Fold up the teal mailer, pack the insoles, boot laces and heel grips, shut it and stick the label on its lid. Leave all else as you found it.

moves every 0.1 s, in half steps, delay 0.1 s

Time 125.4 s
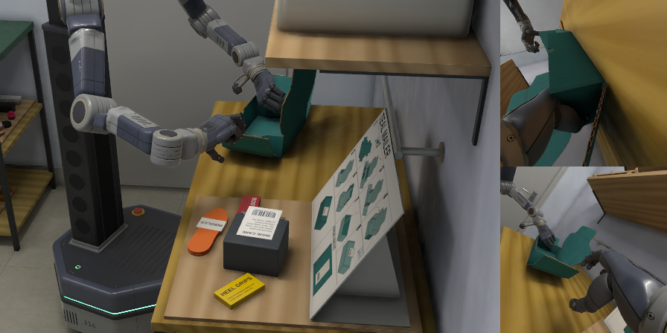C529 R490707647542576549548435559073t515503624i524591625m506591625r490540566l478539560e405694659 L529730741583550474530500595000t515459623i516448625m507455562r490457556l478458551e461698847

R496578547499504479500e476548548
R498570548498504481500 L498514504
R509542554499502488500
R519508556499498497500
R521486555499494502500
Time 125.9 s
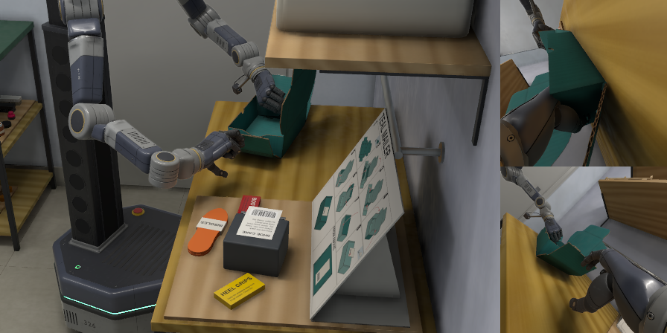C529 R491723660554569547540429558071t515504624i524590625m506589625r490540566l478539560e401704671 L529730741583550474530500595000t515459623i516448625m507455562r490457556l478458551e461698847

R522476554499490502500
R521472551497488501500
R523472552497488501500
R524476555497488501500
R525484557497488501500
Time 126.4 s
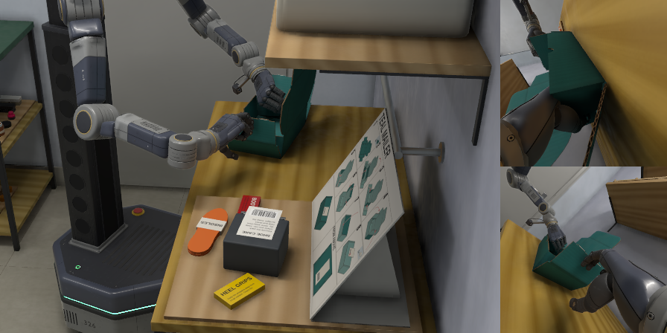C529 R497716675548571551535431563070t515504624i524589625m506589625r490540566l478539560e405705672 L529730741583550474530500595000t515459623i516448625m507455562r490457556l478458551e461698847

R525492557497486501500e518494496
R525498557497486501500e521492495
R525506557494490504500i500501500e520496501
R522516558488492505500i499501501
R517530547479496507500
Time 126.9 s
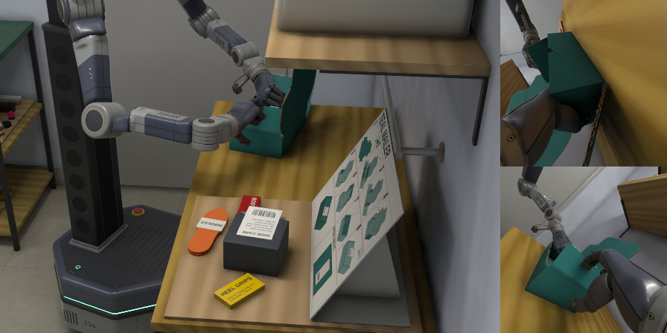C529 R504716690540575552529435570070t515504624i524589625m506589625r490540566l478539560e410704672 L529730741583550474530500595000t515459623i516448625m507455562r490457556l478458551e461698847

R512542535475500510500t500504500i500497500m500497500
R507542521486500506500t500510501i500495500m500496500r500500499l501500499
R505534512t500518500i500492500m500493500r500500497l501500497
R504526506495500502500t500509500i500498500m500497500
R502518505489502504500t500506500i500497500m500496500r500500497
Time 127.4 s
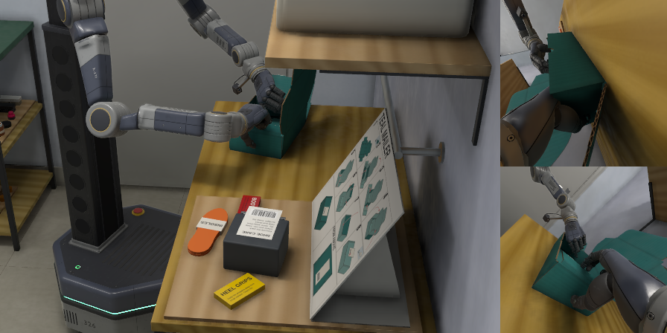C529 R506725696536583543531446578055t515513624i523583626m506584625r490540564l479539558e411704674 L529730741583550474530500595000t515459623i516448625m507455562r490457556l478458551e461698847

R502516505484500505500t500503500
R502514505483500507500i500497500
R502514505482500509500t501500500
R502514505480500508500
R501512503480500508500t501505500i500496500m500495500
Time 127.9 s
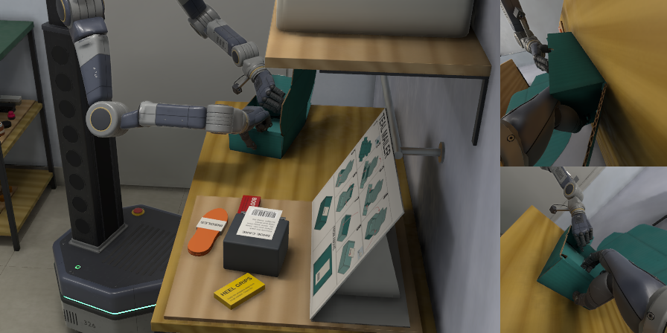C529 R506728696531590529534461585049t515517624i523579625m506581625r490540561l479539557e412703672 L529730741583550474530500595000t515459623i516448625m507455562r490457556l478458551e462698847

R499512502482500509500
R499512502482500509500t500506500e506488487
R499512502482500509500t500505500i500496500m500496500
R499512502485500508500t500505499m500496499
R499512502485500508500t500505499i500496500m500496499
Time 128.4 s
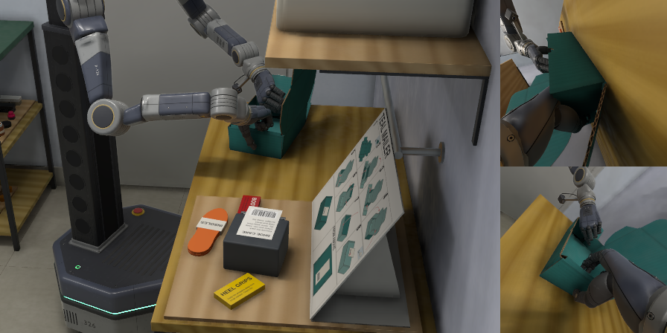C529 R506728695526595515537476590039t516522624i523576625m506576625r490540560l479539556e413701670 L529730741583550474530500595000t515459623i516448625m507455562r490457556l478458551e462698847

R499512502484498510500t500505499i500496499m500496499
R497512501484498510500i500496500
R498512499484500510500
R498512499484500510500t500503500i500497500m500498500 Lt506474488i507531482
R498512499485500508500t500503500i500497500m500498500
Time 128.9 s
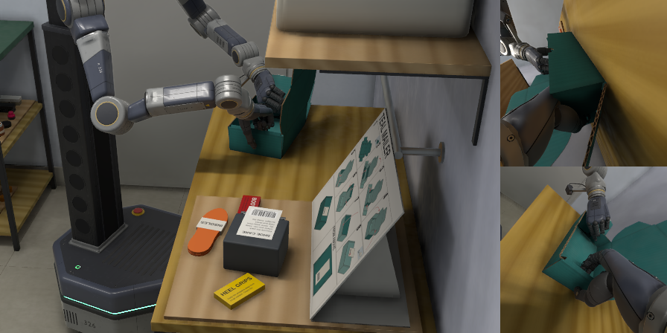C529 R506729694519598499537493593030t516527623i523571625m506572624r490540559l479539556e416698668 L529730741583550474530500595000t515459623i516448625m507455562r490457556l478458551e462698847

R497512496486500506500t500503500i500497500m500498500
R497510496492500507500t500503500i500497500m500498500
R498510499497500505500t499503499i500497499m500497500
Rt499503499i500497499
Rt500505499i500496500m500497500
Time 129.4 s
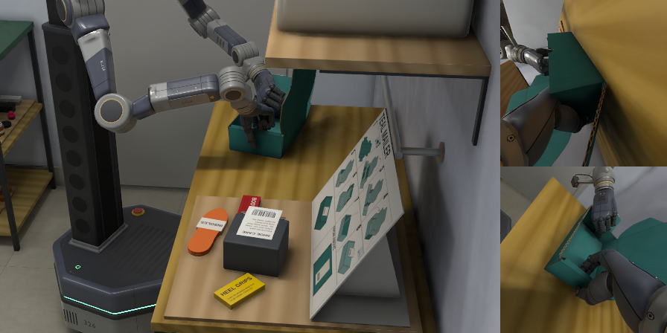C529 R506729694516598491537502593024t516529623i523569625m506569624r490540559l479539556e418697667 L529730741582550474530500595000t515459624i517448625m507455562r490457556l478458551e461698847

Rt500506499
Rt500507498m500497499r500501503l500501500
Rt500509498i499495499m500496499l500501499
Rt501510498i499495499m500495499
Rt501511497i499494498r500500502
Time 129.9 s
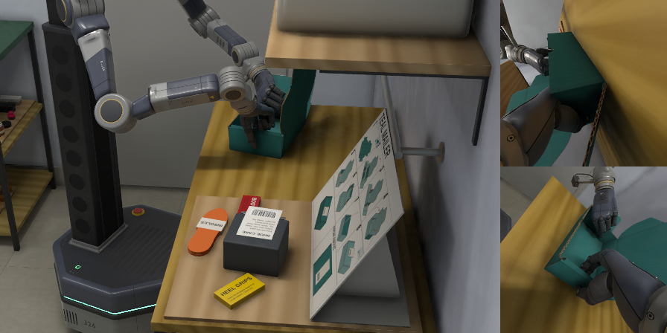C529 R506730694516598491537503593021t516531623i524566625m506566624r490541559l479540556e418697667 L529730741582550474530500595000t515459624i517448625m507455562r490457556l478458551e461698847

Rt501513497m500496499
Rt501514496i500494499m500495499
Rt501515495m500495498r500500502l501500499
Rt501517495i499493499m500494498
Rt502519494i499493498r500500501
